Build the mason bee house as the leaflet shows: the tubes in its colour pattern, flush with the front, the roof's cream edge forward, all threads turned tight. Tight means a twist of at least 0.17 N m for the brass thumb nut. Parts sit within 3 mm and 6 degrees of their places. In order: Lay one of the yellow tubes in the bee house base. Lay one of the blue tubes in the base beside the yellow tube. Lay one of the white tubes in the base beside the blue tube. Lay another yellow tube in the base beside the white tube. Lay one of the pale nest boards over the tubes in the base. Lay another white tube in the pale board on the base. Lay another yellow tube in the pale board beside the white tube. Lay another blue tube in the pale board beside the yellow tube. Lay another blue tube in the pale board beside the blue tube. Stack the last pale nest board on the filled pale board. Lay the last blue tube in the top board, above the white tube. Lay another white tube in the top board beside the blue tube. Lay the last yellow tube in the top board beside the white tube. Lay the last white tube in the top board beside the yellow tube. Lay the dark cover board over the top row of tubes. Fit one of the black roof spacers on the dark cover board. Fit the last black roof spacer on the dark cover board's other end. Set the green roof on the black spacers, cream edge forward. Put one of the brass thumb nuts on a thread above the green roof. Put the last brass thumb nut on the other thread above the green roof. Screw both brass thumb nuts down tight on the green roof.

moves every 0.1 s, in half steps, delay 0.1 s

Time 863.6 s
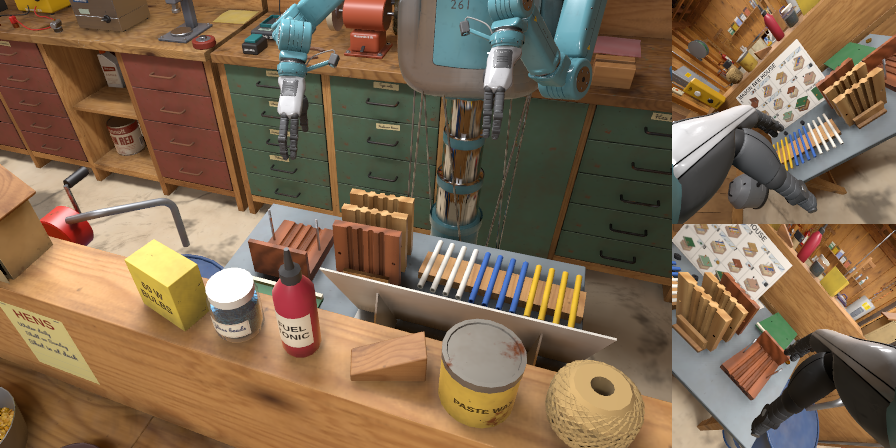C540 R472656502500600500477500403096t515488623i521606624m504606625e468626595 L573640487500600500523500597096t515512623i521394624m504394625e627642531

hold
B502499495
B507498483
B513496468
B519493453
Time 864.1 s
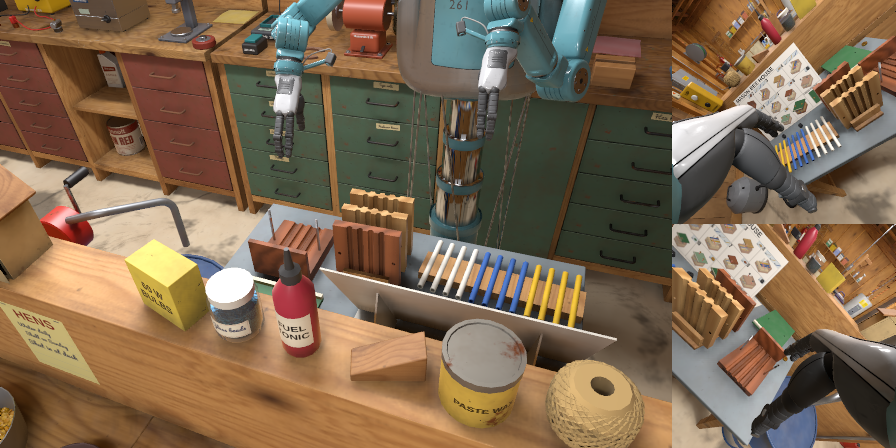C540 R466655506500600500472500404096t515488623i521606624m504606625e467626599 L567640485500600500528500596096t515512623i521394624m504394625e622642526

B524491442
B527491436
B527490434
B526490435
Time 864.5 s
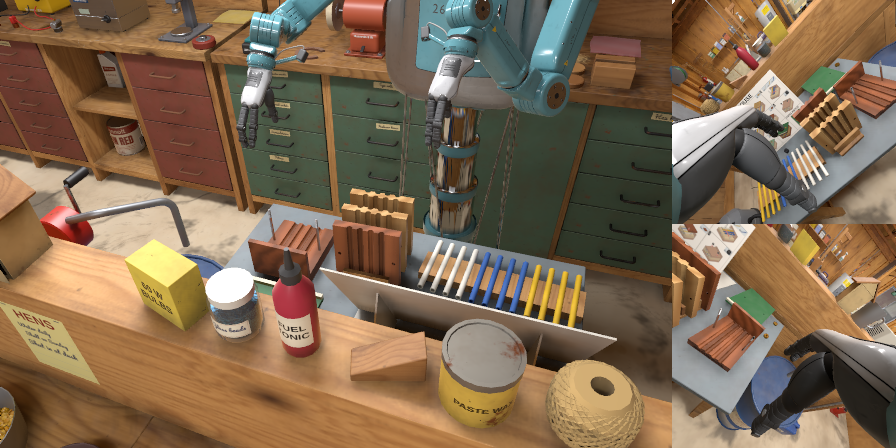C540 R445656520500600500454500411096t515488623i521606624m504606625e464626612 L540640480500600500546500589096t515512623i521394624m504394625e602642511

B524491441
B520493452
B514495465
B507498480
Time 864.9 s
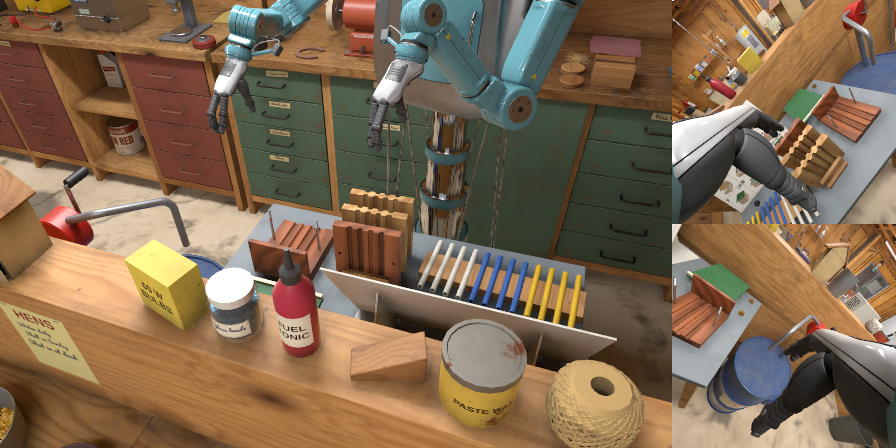C540 R431656535500600500441500420096t515488623i521606624m504606625e464626623 L518640481500600500559500581096t515512623i521394624m504394625e585642501

hold
hold
hold
hold
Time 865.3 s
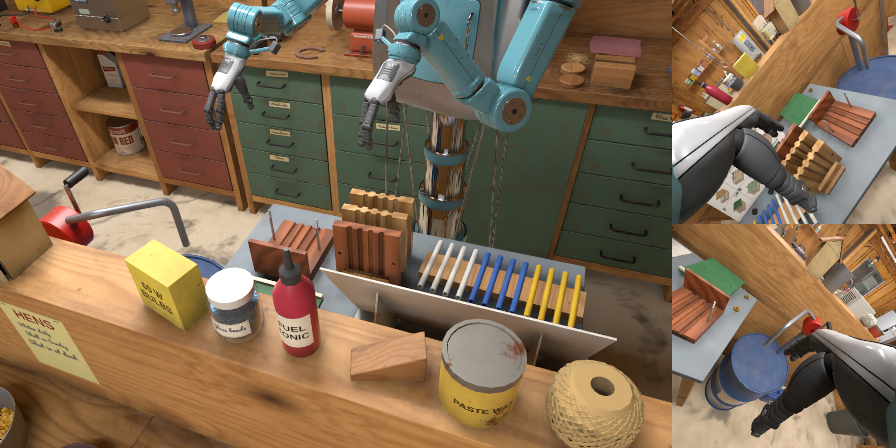C540 R431655537500600500440500420096t515488623i521606624m504606625e464626624 L518640482500600500560500580096t515512623i521394624m504394625e584642501

hold
hold
hold
hold
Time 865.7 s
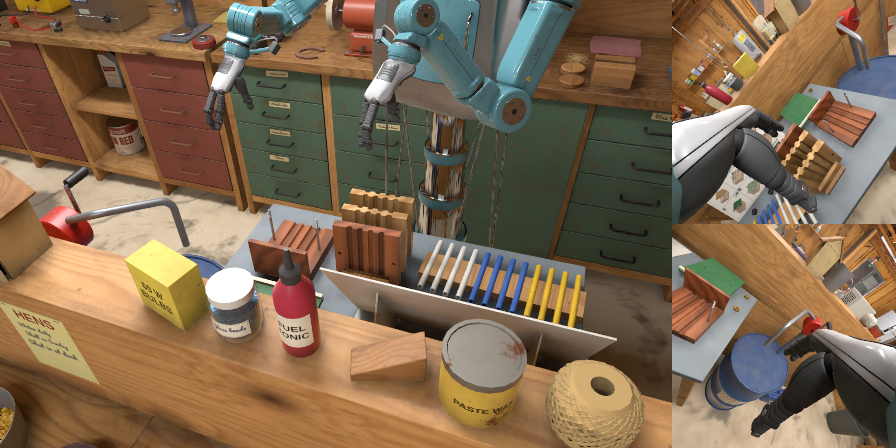C540 R430656537500600500440500420096t515488623i521606624m504606625e464626624 L517640482500600500560500580096t515512623i521394624m504394625e584642501

Li498500500m500512501
Li496500500m500543488
Li495500500m501559464
Li496500500m502546454
Lm502522464
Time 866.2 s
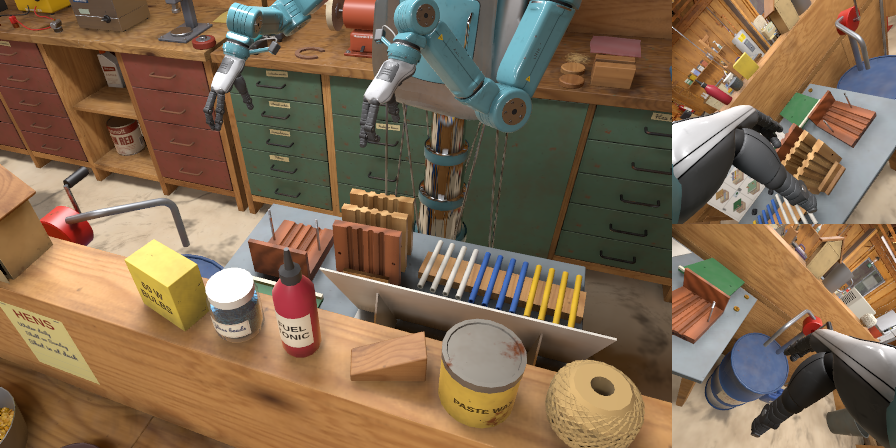C540 R430656537500600500440500420096t515488623i521606624m504606625e464626624 L517640482500600500560500580077t515512623i517395624m505445604e584642501

hold
Lm500502493
Lm500500495
L507504497500504500500t500495501i500510501
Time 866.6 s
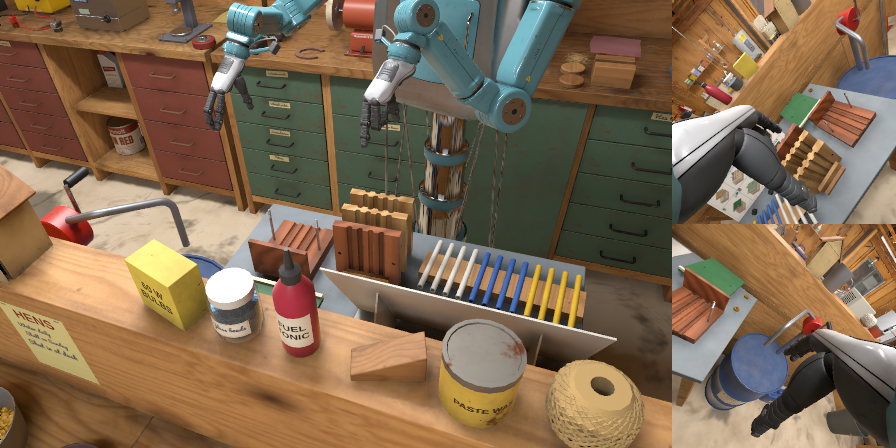C540 R430656537500600500440500420096t515488623i521606624m504606625e464626624 L517640482500600500560500580072t515512623i516395624m506457577e584642501

L520514491498510500500t500490501i500515501
L538528482494518499500t500489501i500516501e562516480
L557542473492526499500t500487500i500513500e596518472
L571552465492534499500t500488500i500514500
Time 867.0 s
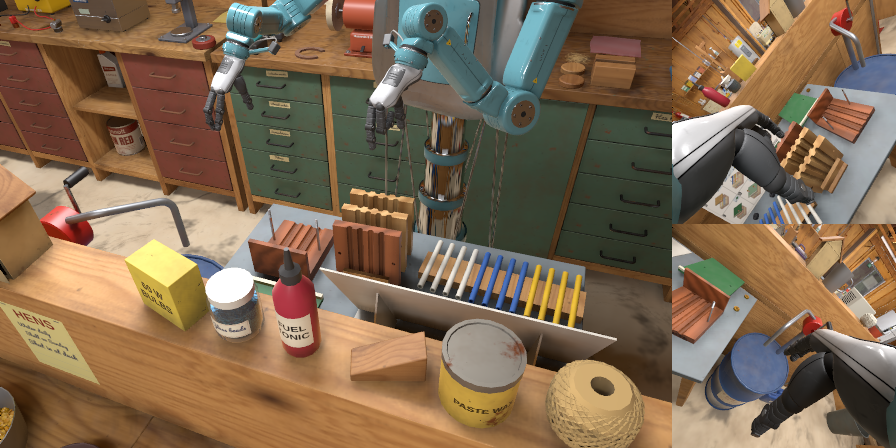C540 R430656537500600500440500420096t515488623i521606624m504606625e464626624 L523644479500600497568502574054t515502624i516410625m506456574e596645497

L577556464490536496500t500487500i500513500
L577556464490538496500t500487500i500512500
L575556466490538498500t500488500i500512500
L577558466490536498500t500490500i500511500
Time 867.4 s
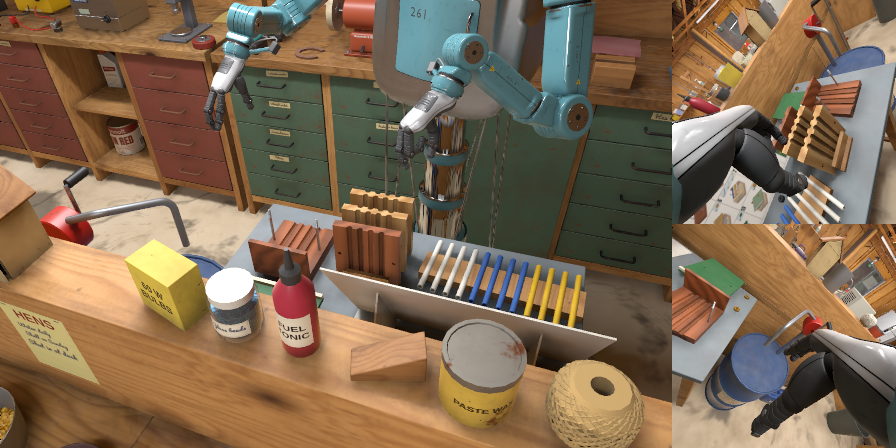C540 R430656537500600500440500420096t515488623i521606624m504606625e464626624 L539656471501599490585505552031t515487624i516426625m506456574e625645495

L579558465490536498500t500491500i500511500
L577556464490538498500t500491500i500504500
L577556466490538498500t500490500i500504500
L577558466490536496500t500497500
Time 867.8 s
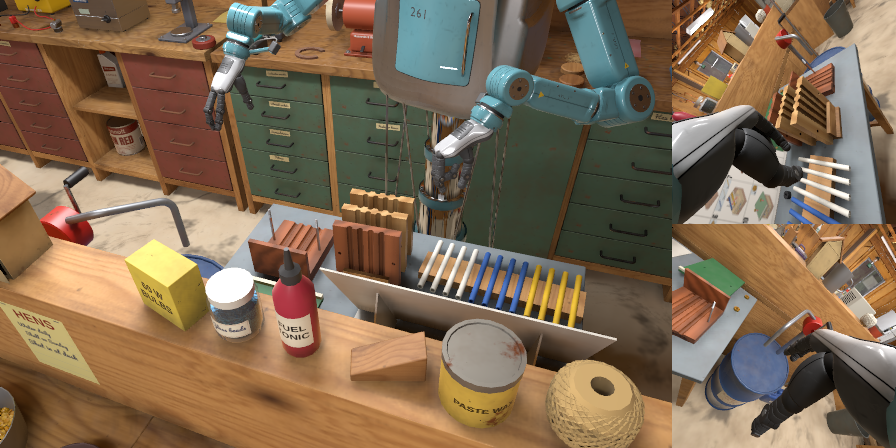C540 R430656537500600500440500420096t515488623i521606624m504606625e464626624 L556668463498598482596506526015t515476624i516436625m506456574e651634493

L576558468490536496500t501489497i502515496m500500498
L576558468490538498500t500497500i500501500m500501500
L578558469490538498500t500495499i500504499
L578556469490536498500t500487496i501509496m500500498
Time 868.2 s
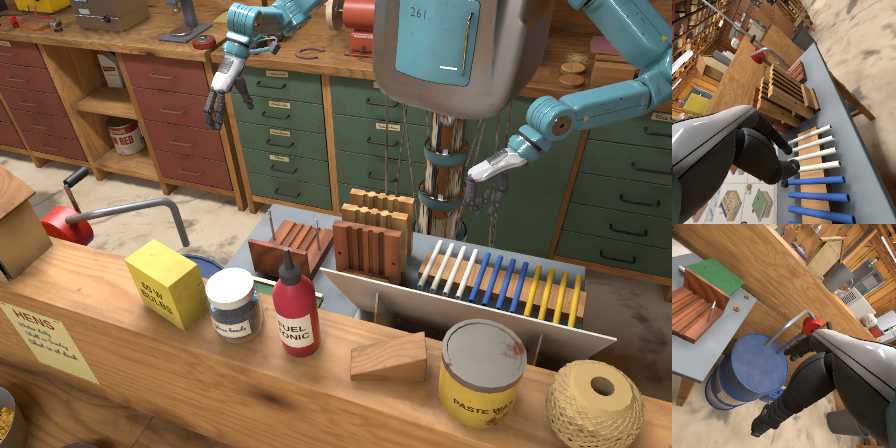C540 R430656537500600500440500420096t515488623i521606624m504606625e464626624 L572681456495597476600505498003t516468623i517444624m506457574e666617488

L576554470492536499500t499500501i499496501m500499500e517442472
L574552468490534498500t500498500i500501500e509468485
L572552470490534498500t499506502i498490503m500500502e504498503
L567550475492532497500t500503501
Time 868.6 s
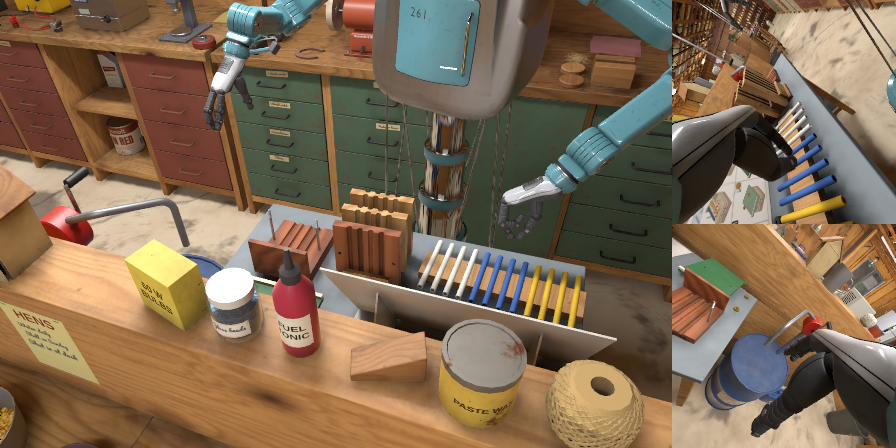C540 R430656537500600500440500420096t515488623i521606624m504606625e464626624 L589693449489595471596502472000t515464623i516444624m506456574e668609485

L552536482494526499500t500503501i499495501
L535524488494518499500
L515512494
hold
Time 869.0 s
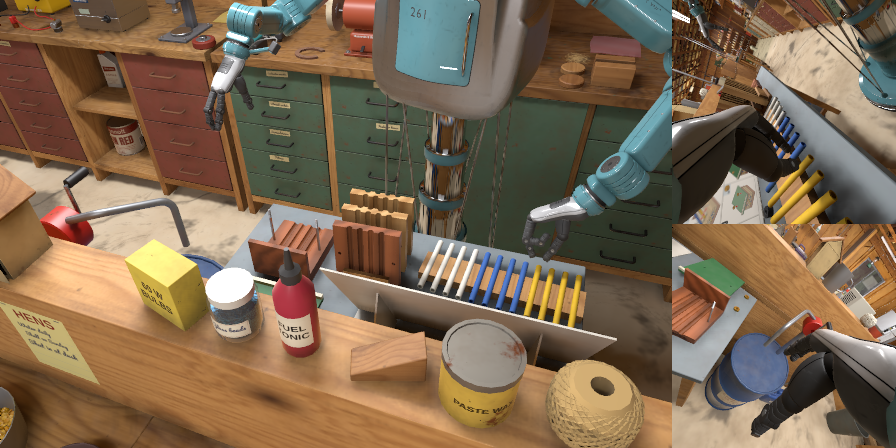C540 R430656537500600500440500420096t515488623i521606624m504606625e464626624 L598700445485594469590500457005t515468624i515439625m506456575e668613487

hold
hold
hold
hold
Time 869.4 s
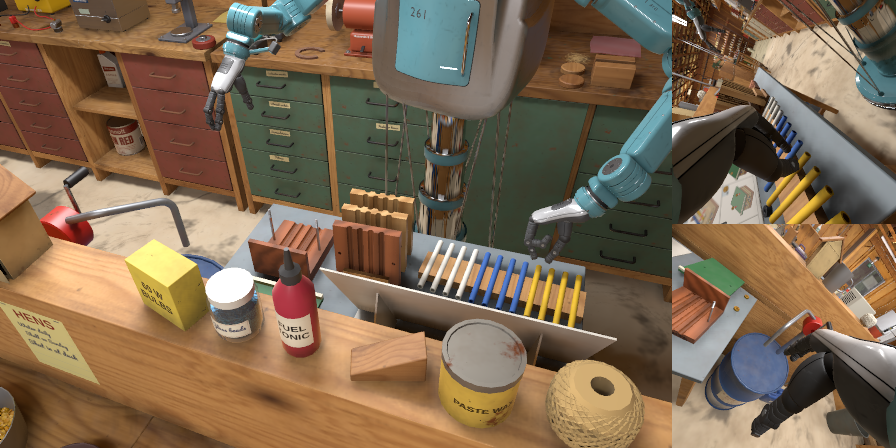C540 R430656537500600500440500420096t515488623i521606624m504606625e464626624 L598700445485594469590500457005t515468624i515439625m506456575e668613487

hold
L500512498
L502522498
L502528500
L500526500
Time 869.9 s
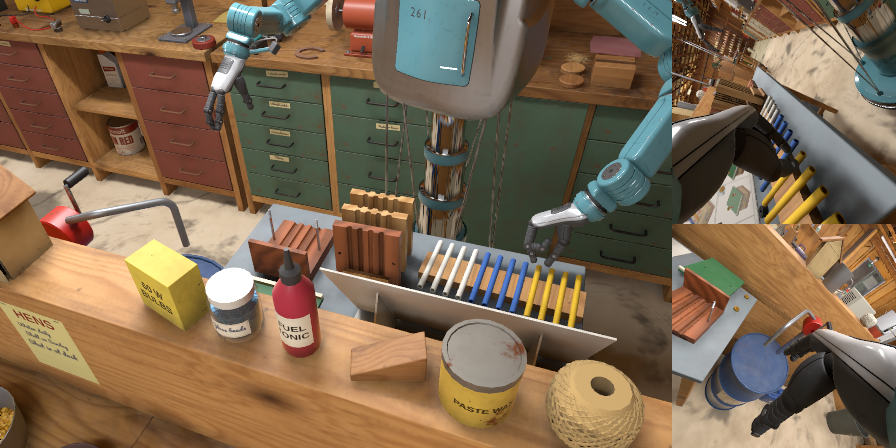C540 R430656537500600500440500420096t515488623i521606624m504606625e464626624 L599704445485594469590500457005t515468624i515439625m506456575e666616488

L500524500
L500520500500502500500t500497500i500502500
Lt500495500i500504500
L500502500500502500500t500495500
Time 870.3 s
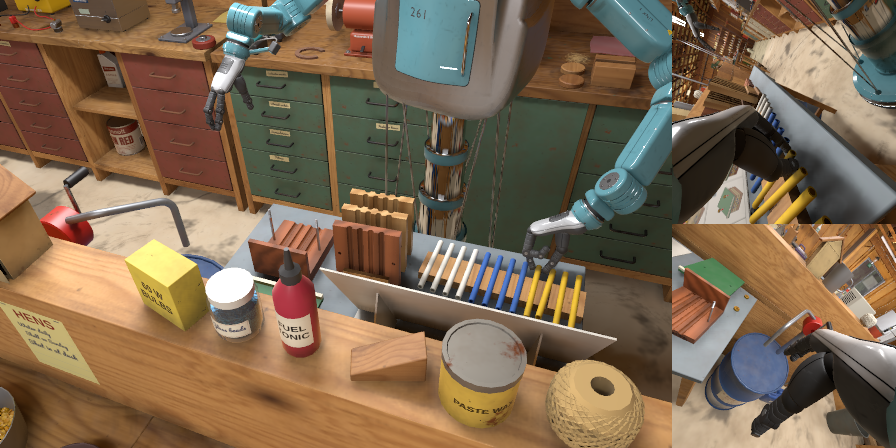C540 R430656537500600500440500420096t515488623i521606624m504606625e464626624 L599708445485594469590500456003t515466624i516440625m506456574e664620489

Lt500499500i500501500
L500500500t501496498i501504498m500500499
Lt501492497i502509497m500500497
Lt501488496i502511496
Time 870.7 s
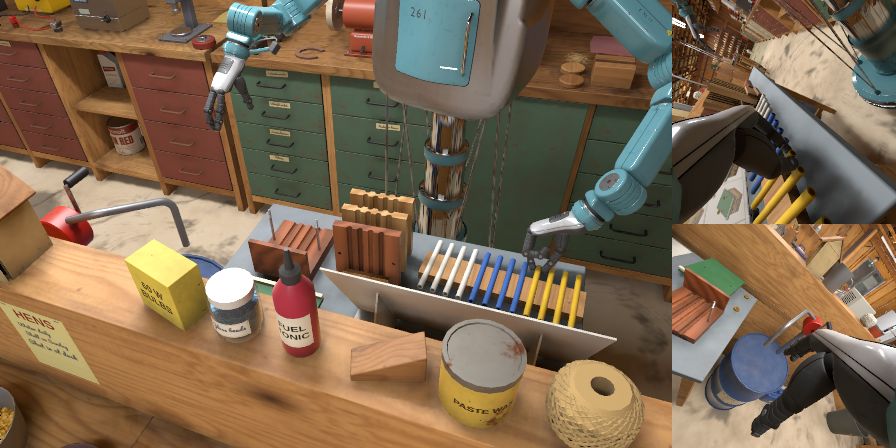C540 R430656537500600500440500420096t515488623i521606624m504606625e464626624 L599708445485594469590500455001t515465624i516442625m506456574e664620489

Lm500500497
L500494500m500500497
L500478500m500500497
L500454500m500500497
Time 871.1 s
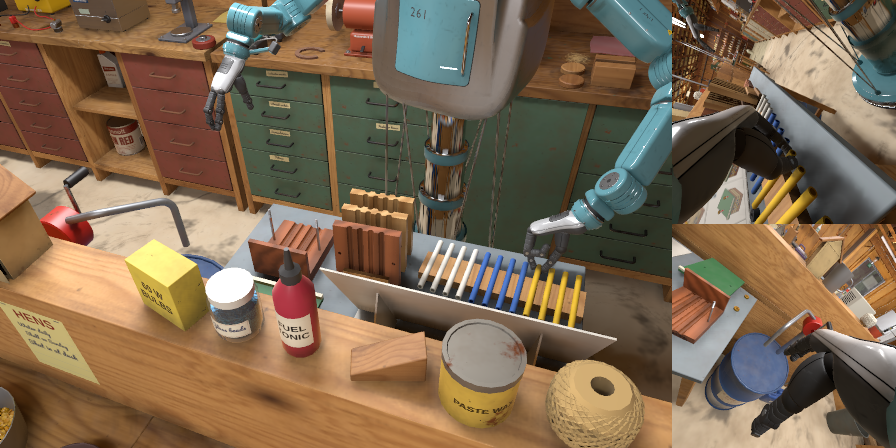C540 R430656537500600500440500420096t515488623i521606624m504606625e464626624 L599706445485594469590500455000t515464624i516442625m506456570e665618489

L496426501m500500497
L487406504e529414470
L474398510m500500497
L459400515
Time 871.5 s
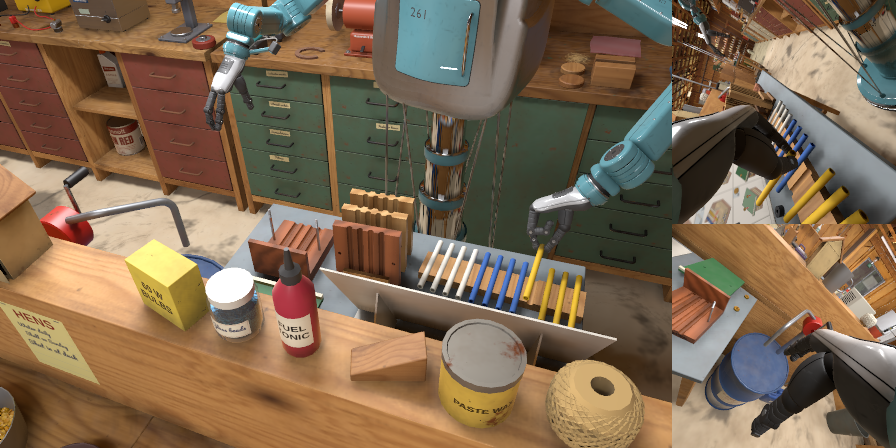C540 R430656537500600500440500420096t515488623i521606624m504606625e464626624 L596687446485594469590499456000t515464624i516442625m506456567e671602483

L440410520502498500500m500500497
L425422526
L413438532
L405452535502498500500t502490497m500499498
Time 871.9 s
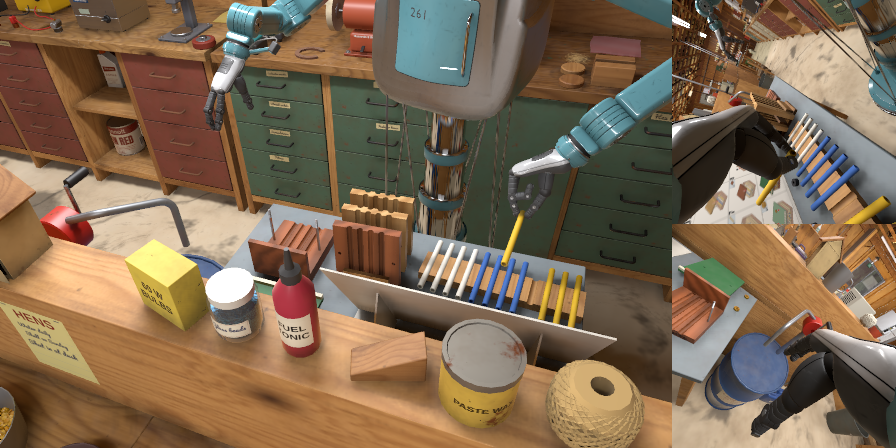C540 R430656537500600500440500420096t515488623i521606624m504606625e464626624 L581670452486594469590499456000t515464624i516442625m507456564e669597479

L399466536
L395476535
L394480537500498500500
L394480537500496500500
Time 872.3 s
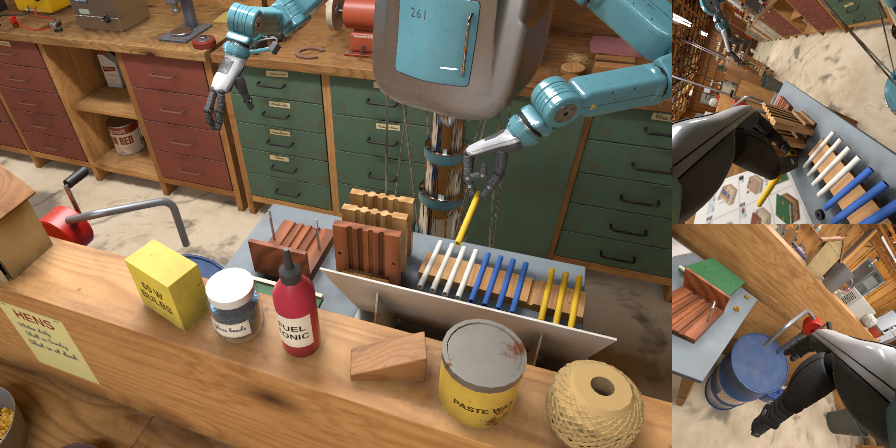C540 R430656536500600500440500420096t515488623i521606624m504606625e464626624 L559664460487594470591499458000t515464624i516442625m507455562e655617477

L394480537
L394482537502498500500
L394482539
L394482539
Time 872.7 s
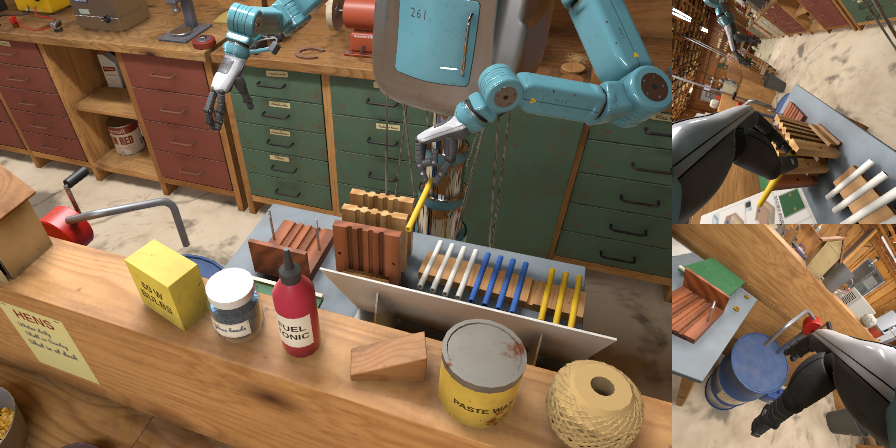C540 R430656536500600500440500420096t515488623i521606624m504606625e464626624 L536660468487595471591499459000t515464624i516442625m507455562e632629474

L394482539500498502500
L394486537
L394492537502498500500
L394502537502498500500
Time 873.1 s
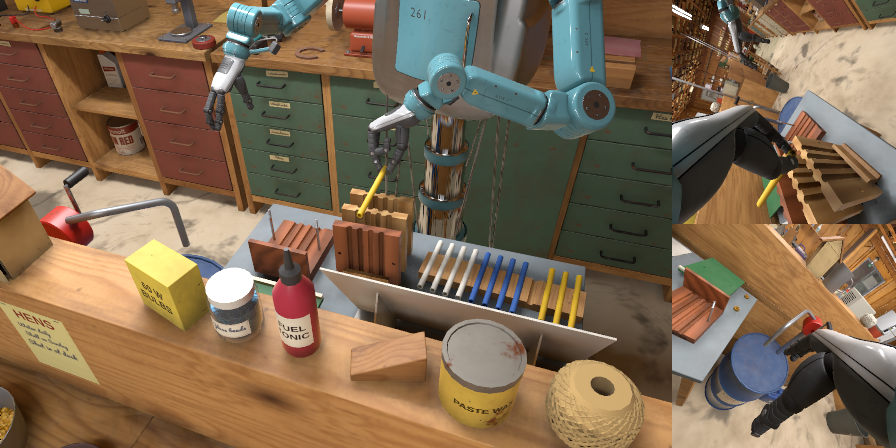C540 R430656537500600500440500420096t515488623i521606624m504606625e464626624 L513657476488595471592500461000t515464624i516442625m507455562e607633476

L396516537
L403534536500498502500
L413556532
L427576526500498500500
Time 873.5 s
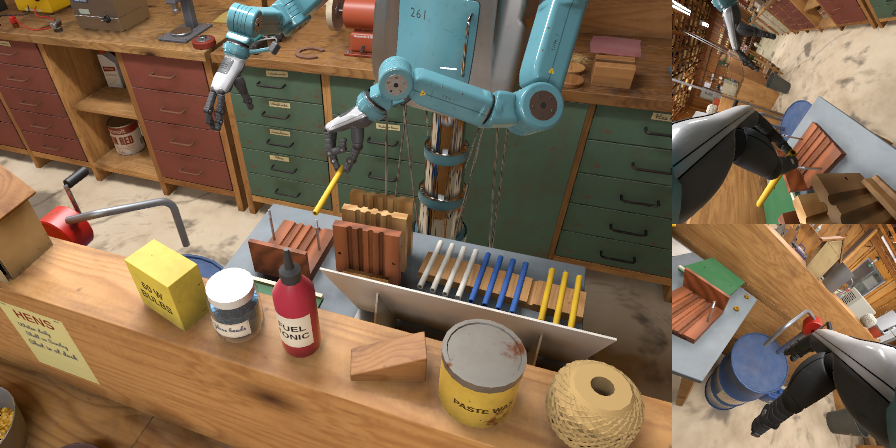C540 R430656537500600500440500420096t515488623i521606624m504606625e464626624 L492664483488595471592500462000t515464624i516442625m507455562e588634483

L444592519
L461602514
L478606508
L491598505
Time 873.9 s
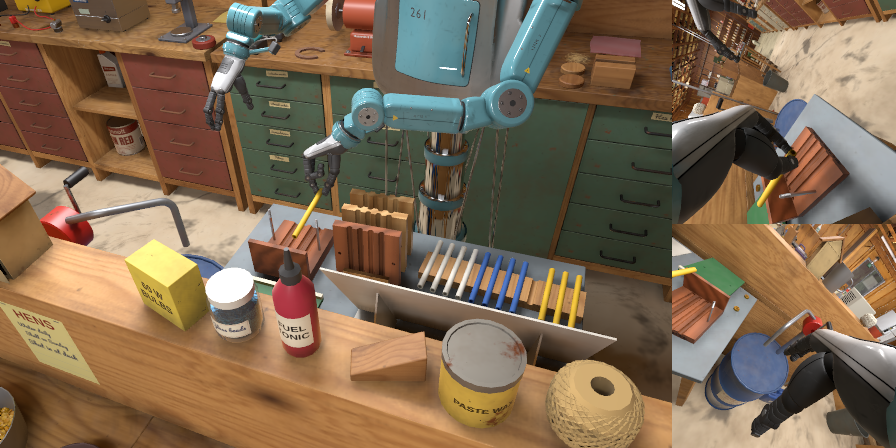C540 R430656537500600500440500420096t515488623i521606624m504606625e464626624 L482684487489595471593499462000t516464624i516442625m507455562e580635491

L498576500
L502550498
L502524498
hold
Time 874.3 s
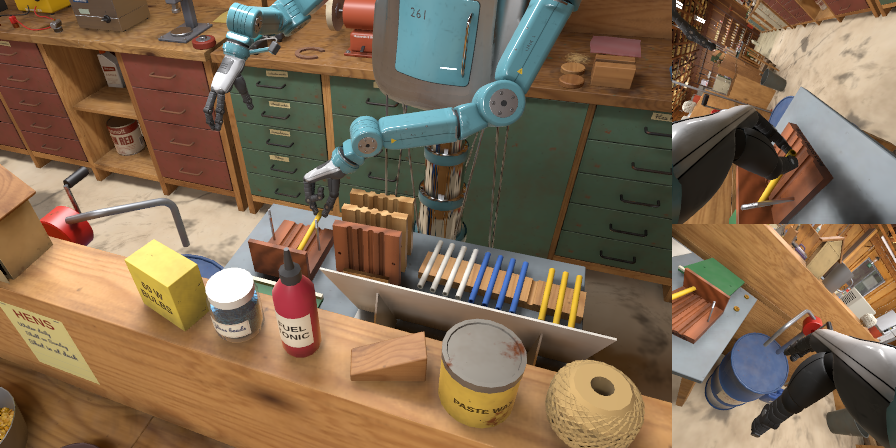C540 R430656537500600500440500420096t515488623i521606624m504606625e464626624 L482696487489595471593499462000t516464624i516442625m507455562e579637494

hold
hold
hold
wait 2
L499510496500498500500
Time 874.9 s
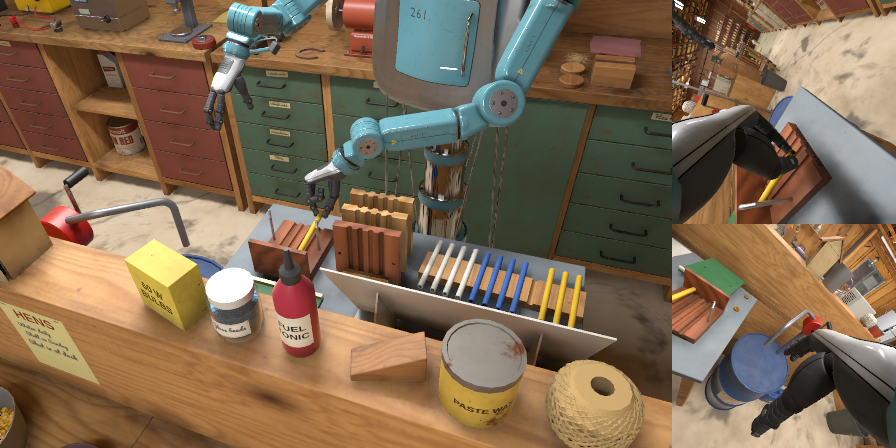C540 R430656537500600500440500420096t515488623i521606624m504606625e464626624 L482696487489595471593500462000t516464624i516442625m507455562e579637494

L497520491
L497524491500498500500e488490498
L497524493e489488494
L499522496e490490496
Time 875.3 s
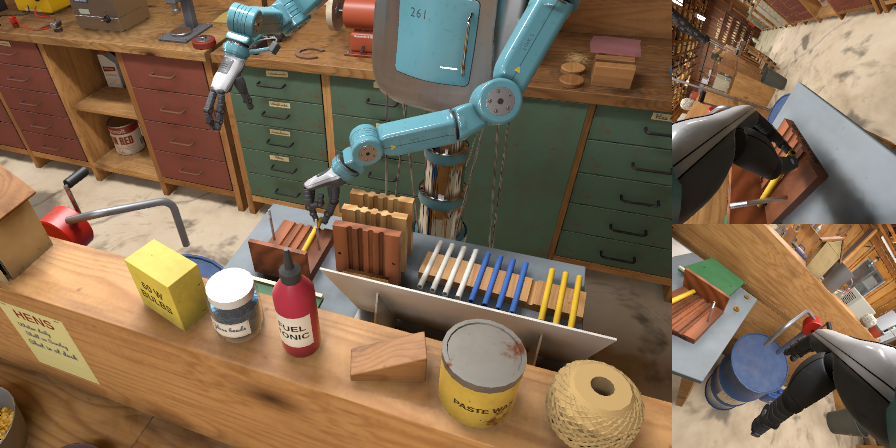C540 R430656537500600500440500420096t515488623i521606624m504606625e464626624 L481701485489595471593500464000t516464624i516442625m507455562e577635494

L498518498e492494499
L500510498
hold
hold
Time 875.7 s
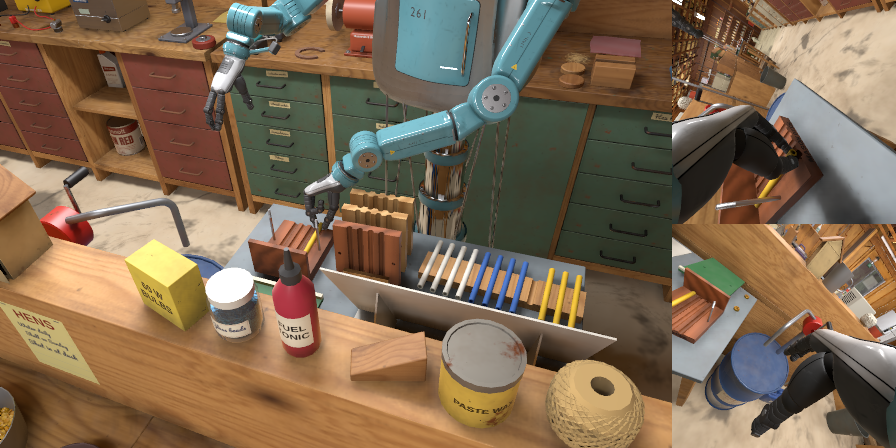C540 R430656537500600500440500420096t515488623i521606624m504606625e464626624 L481703485489595471593500464000t516464624i516442625m507455562e576634494

L500500500
Lt501492498i501507498
Lt500497499i500502499
Lt500501500i500499500
Li500499500
Lt500502500i500498500
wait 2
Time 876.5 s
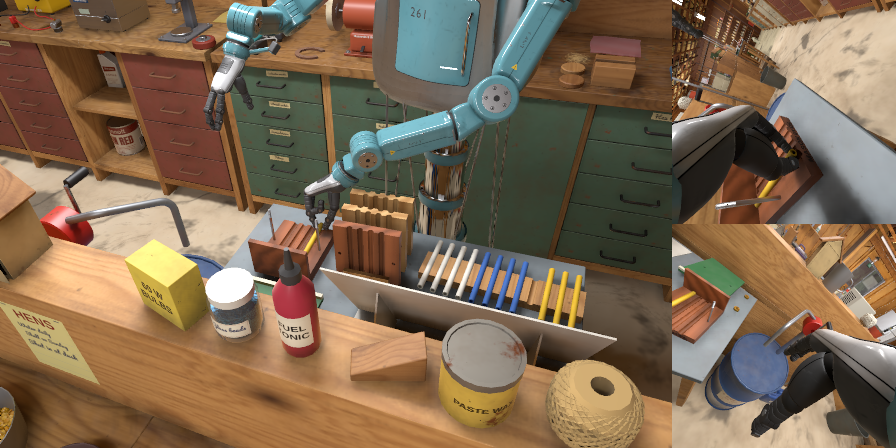C540 R430656537500600500440500420096t515488623i521606624m504606625e464626624 L481703485489595471593500464004t516466624i516440625m507455562e576634494

Lt500502500m500500502
Li500499500m500503504
Lm500500506
Li499499500m500501508
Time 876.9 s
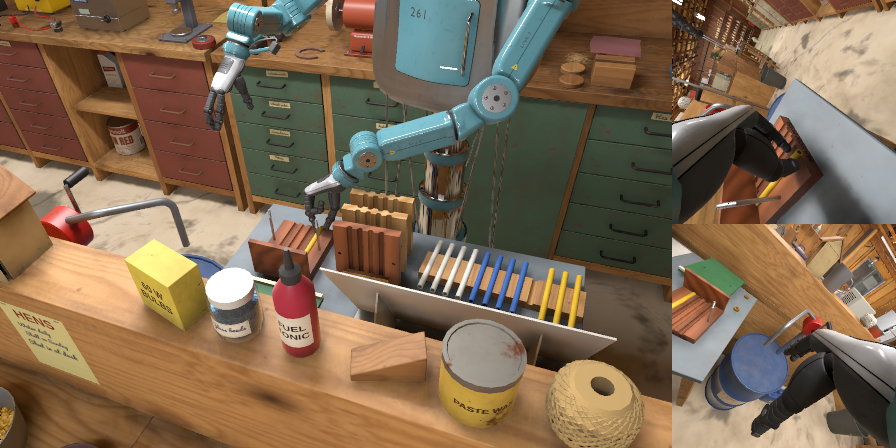C540 R430656537500600500440500420096t515488623i521606624m504606625e464626624 L481703485489595471593500464005t515468624i516439625m507457566e576634494

hold
Lm500500505
L500498500
R500496500 L500482500m500500502e504494487
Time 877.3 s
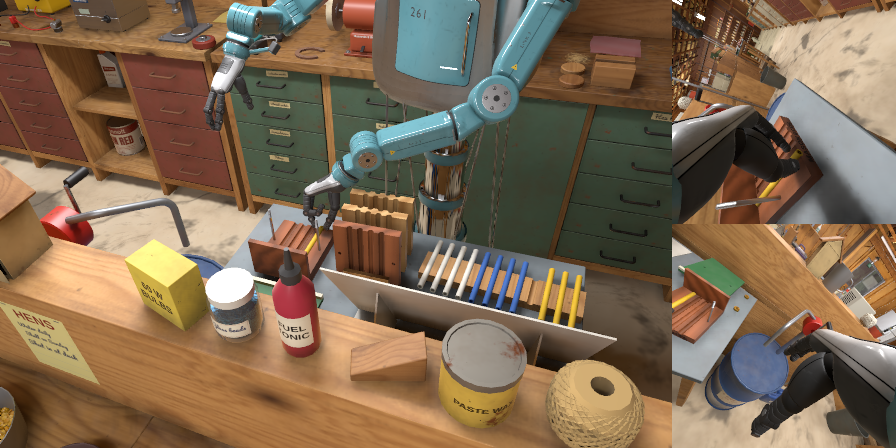C540 R430656537500600500440500420096t515488623i521606624m504606625e464626624 L481703485489595471593500464006t515468624i515438625m507456573e576634494

R500490500 L500462500e509488473
R500484500 L500438498e514486466
R500482500 L500418500
R500480500 L500408500
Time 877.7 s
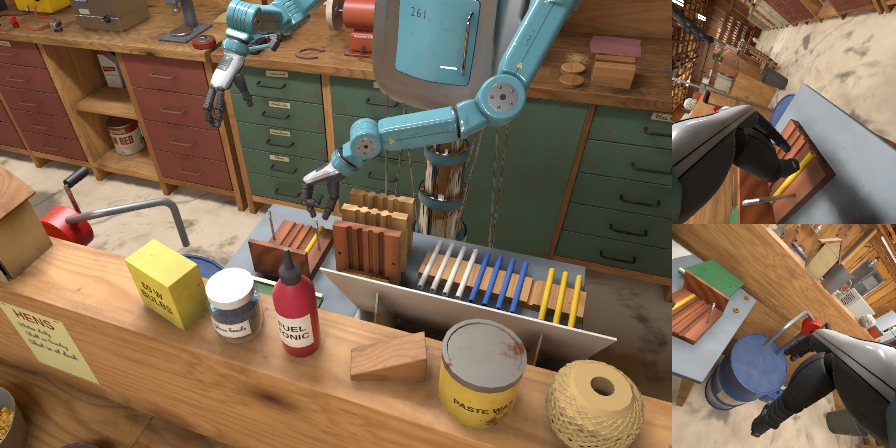C540 R430653536500600500440500420096t515488623i521606624m504606625e463625623 L481690485489595471593500464006t516468624i515438625m507457574e579632488

R500482500 L500410500
R500486500 L500430500
R498490500 L500454500
R498494500 L500478500
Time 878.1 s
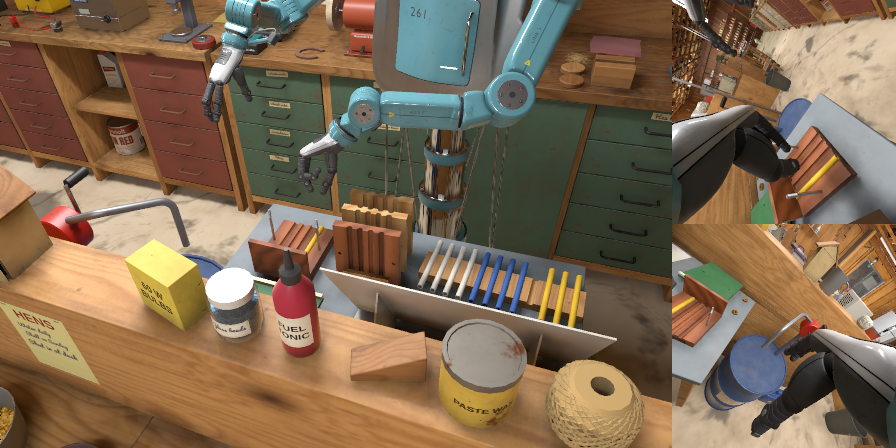C540 R430650536500600500440500420096t515488623i521606624m504606625e462624623 L481675485489595471593500464006t516468624i515438625m507457574e580629483

R500498500
hold
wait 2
B508496500
B522490501
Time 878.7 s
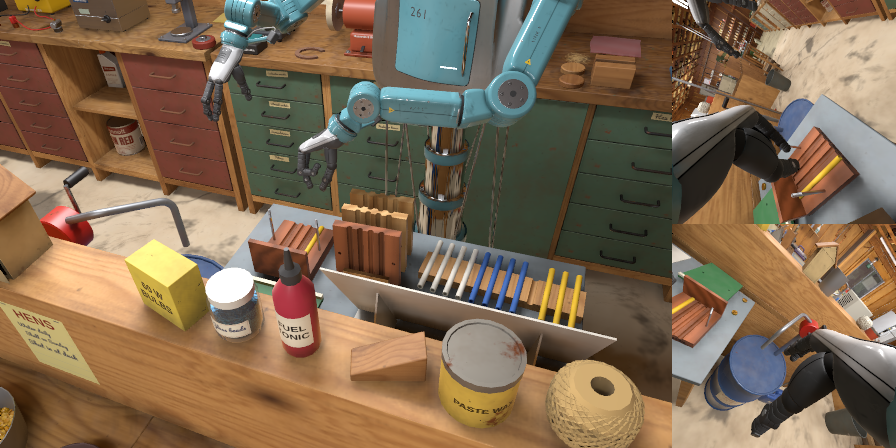C540 R430649536500600500440500420096t515488623i521606624m504606625e461623622 L481674485489595471593500464006t516468624i515438625m507457574e578628482

B536484501
L491506494502500498500 B543481501
B542481501
L502498500 B533485501
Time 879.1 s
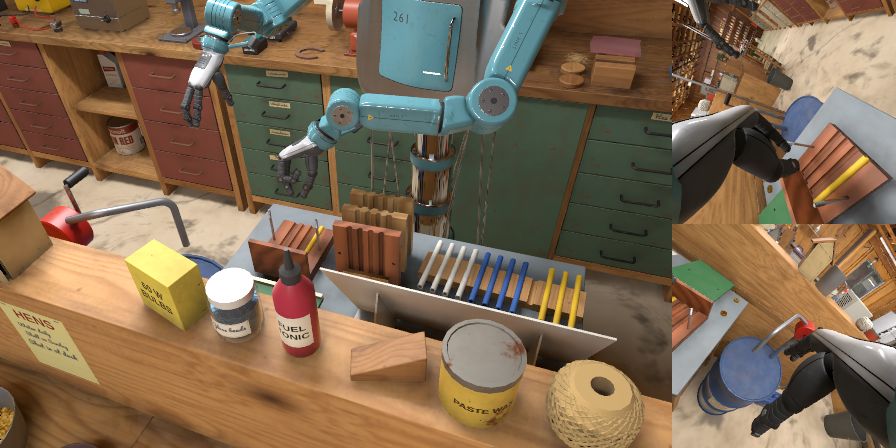C540 R414650527500600500440500420096t515488623i521606624m504606625e444623613 L465675476489595472593500464006t516468624i515438625m507457574e562628473

B519492500
hold
hold
hold
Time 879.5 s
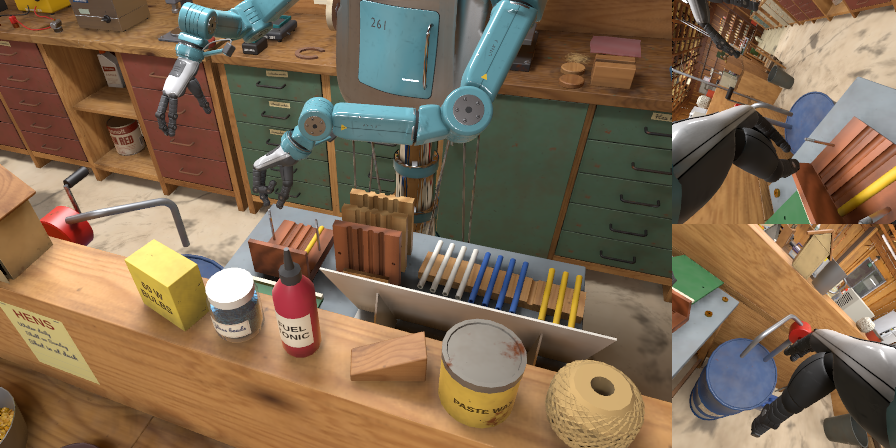C540 R408650523500600500440500420096t515488623i521606624m504606625e439623610 L459674472489595472593500464006t516468624i515438625m507457574e557628470

hold
hold
hold
hold
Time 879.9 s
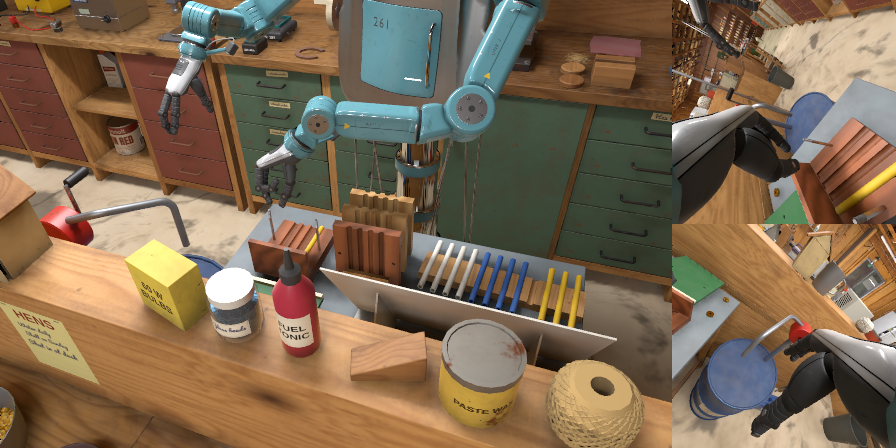C540 R408649524500600500440500420096t515488623i521606624m504606625e440623610 L459674472489595472593500464006t516468624i515438625m507457574e558628470

L502482500i500501500
L504462499t500497499i500502499
L519440495t499500500i500501500
L542428493502500498500t500497500i500502500
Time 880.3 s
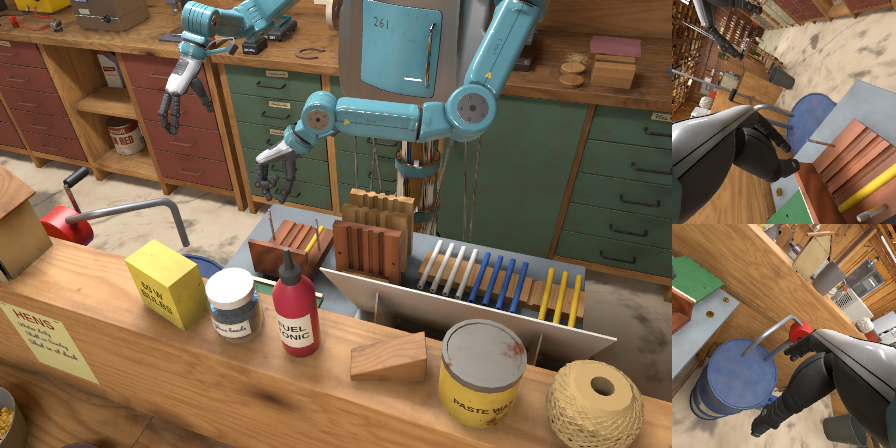C540 R408649524500600500440500420096t515488623i521606624m504606625e439623610 L460669472489595472593500464004t516467624i516439625m507457574e559627468

L570444492507502497500t500494499i501505499m500500498
L593470487509502497500t501489497i502510497m500500497
L604496485509502495500t500502501i500498501m500500501
L608508484509502495500
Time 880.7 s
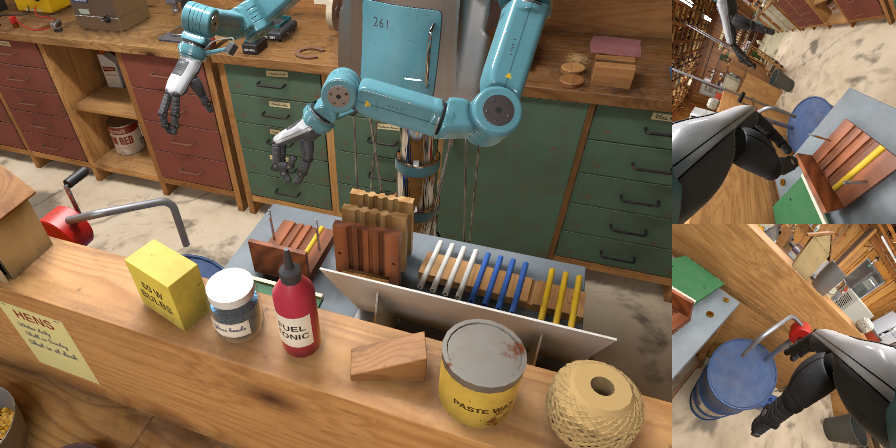C540 R408649524500600500440500420096t515488623i521606624m504606625e439623610 L476659470490596475593501463000t516460622i517446623m507457572e574627461

L608514484509504495500
L608514484509504495500
L608514484509502495500
L610514486509502495500
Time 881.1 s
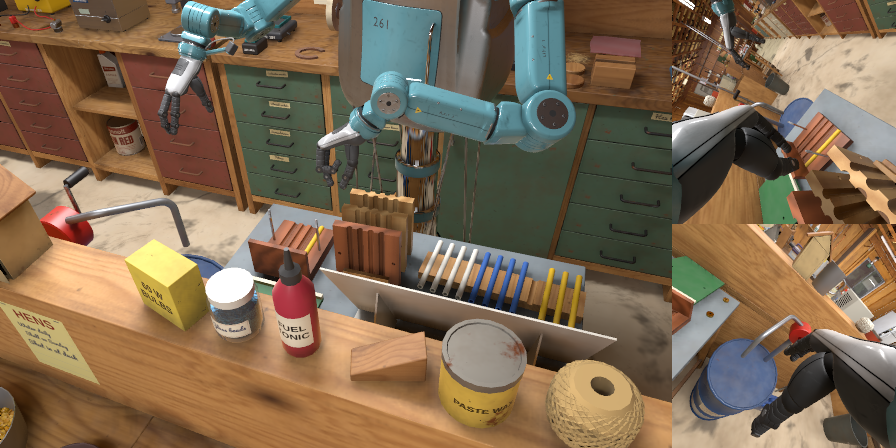C540 R408649524500600500440500420096t515488623i521606624m504606625e439623610 L499661466492598481592500461004t515467625i516439626m507457574e597627458

L608514486509502495500
L608514484507502495500
L608512484507502495500
L606512484509502495500
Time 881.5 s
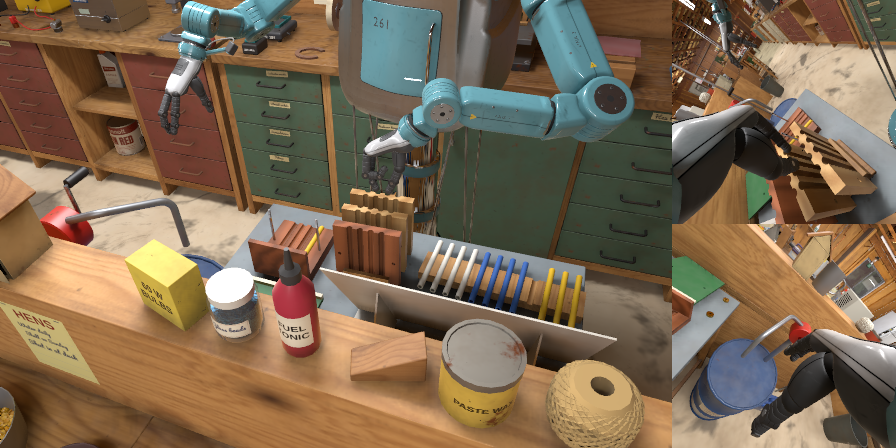C540 R408649524500600500440500420096t515488623i521606624m504606625e439623610 L523664463494599487592500460004t515467625i516439626m507457574e621619458

L606512485509502495500
L608512484509504495500
L606516484509504495500
L604524485509502495500
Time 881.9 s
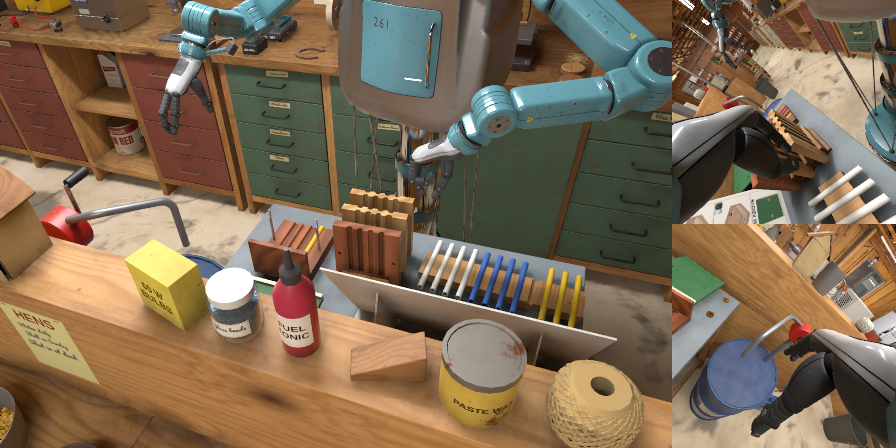C540 R408649524500600500440500420096t515488623i521606624m504606625e439623610 L546667460497600493591500458004t515467625i516439626m507457574e639603462

L598538486507502497500
L590554485507502497500
L575572488505502497500
L561586490505502497500
